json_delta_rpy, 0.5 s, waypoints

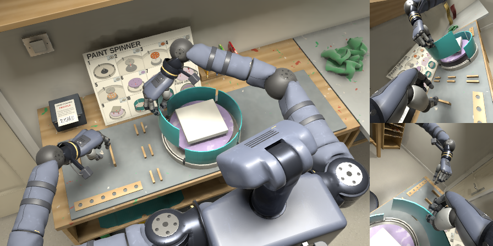R 526 136 238, -6 1 -100, -24 97 2, 0, tips 17 42 123, 21 56 124, 3 52 120, -10 40 66, -21 39 60. L 458 346 190, 16 -19 -97, -62 74 -25, 10, tips 15 -30 124, 15 -66 126, 6 -44 74, -10 -40 66, -21 -39 60. Base. Camera -208 246 1199, 56 -15 -82, -30 -95 -3

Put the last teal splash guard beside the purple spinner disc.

{"right": {"position": {"x": -1.2, "y": 0.1, "z": -55.7}, "rotation": {"roll": -3.4, "pitch": -0.4, "yaw": 0.9}, "thumb": {"thumb_x": 1.6, "thumb_y": 13.8, "thumb_z": -5.9}, "index": {"index_x": -0.4, "index_y": -7.4, "index_z": -2.9}, "middle": {"middle_x": 1.0, "middle_y": -5.0, "middle_z": -2.9}, "ring": {"ring_x": 0.0, "ring_y": 0.0, "ring_z": 0.1}, "little": {"little_x": 0.2, "little_y": 0.0, "little_z": 0.1}}, "left": {"position": {"x": -0.2, "y": -0.3, "z": -0.2}, "thumb": {"thumb_x": -0.1, "thumb_y": -0.1, "thumb_z": 0.0}, "index": {"index_x": -0.4, "index_y": 0.2, "index_z": 0.0}, "middle": {"middle_x": -0.1, "middle_y": 0.0, "middle_z": -0.1}, "ring": {"ring_x": -0.2, "ring_y": -0.2, "ring_z": -0.8}, "little": {"little_x": 0.4, "little_y": 0.1, "little_z": 0.1}}}
